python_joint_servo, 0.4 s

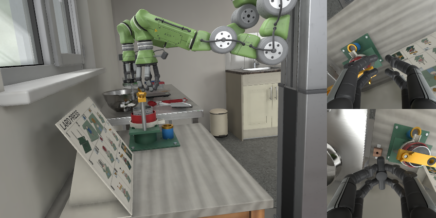R joints -4 48 41 20 126 140 19, 678 -160 290, 1 0 -100, -36 93 -1, 9, tips 19 -13 145, 18 12 146, -18 13 146, -18 -12 146. L joints -7 6 89 19 116 152 12, 555 139 279, -1 0 -100, 37 93 0, 15, tips 19 15 147, 18 -16 146, -18 -16 146, -18 16 146. Torso joints 751. Base. Camera 445 1137 399, 6 -98 -21, -100 -4 -7
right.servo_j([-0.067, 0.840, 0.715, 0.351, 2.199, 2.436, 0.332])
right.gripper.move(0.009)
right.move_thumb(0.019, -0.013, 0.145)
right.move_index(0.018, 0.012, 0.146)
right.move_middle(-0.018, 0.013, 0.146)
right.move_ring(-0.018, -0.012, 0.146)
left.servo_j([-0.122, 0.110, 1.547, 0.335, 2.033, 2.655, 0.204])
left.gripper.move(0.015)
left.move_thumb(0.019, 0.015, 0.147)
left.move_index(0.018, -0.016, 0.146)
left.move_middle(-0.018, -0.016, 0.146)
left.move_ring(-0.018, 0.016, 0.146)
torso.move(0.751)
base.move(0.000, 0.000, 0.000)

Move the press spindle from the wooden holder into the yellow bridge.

right.servo_j([-0.214, 0.897, 0.869, 0.200, 2.098, 2.565, -0.148])
right.gripper.move(0.000)
right.move_thumb(0.019, 0.017, 0.127)
right.move_index(0.018, -0.030, 0.115)
right.move_middle(-0.018, -0.032, 0.114)
right.move_ring(-0.018, 0.033, 0.113)
left.servo_j([-0.123, 0.104, 1.549, 0.340, 2.034, 2.654, 0.206])
left.move_thumb(0.019, 0.015, 0.146)
left.move_index(0.018, -0.016, 0.147)
left.move_middle(-0.018, -0.015, 0.147)
left.move_ring(-0.018, 0.017, 0.147)
torso.move(0.752)
